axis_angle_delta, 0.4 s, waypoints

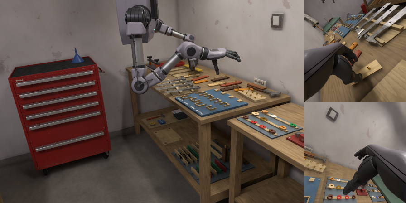R 494 -250 276, 53 18 -83, 82 13 56, 96, tips 15 -12 123, 26 105 124, 5 106 125, -16 106 122, -40 102 103. L 305 511 70, 0 0 -100, -28 96 -1, 42, tips 15 -18 124, 23 -75 126, 5 -75 125, -11 -40 66, -27 -38 60. Base. Camera 326 -1552 606, -17 92 -36, 99 15 -8

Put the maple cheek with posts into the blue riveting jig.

right position: 0.0 0.0 0.0
left position: 0.0 0.2 -5.7; rotation: 0.96 -0.29 -0.06 0.4; gripper: 4.2; thumb: 0.0 0.1 0.0; index: 0.0 0.0 0.0; middle: 0.0 0.0 0.0; ring: 0.0 0.0 -0.1; little: 0.0 0.0 0.0
base: 0.0 0.0 0.0
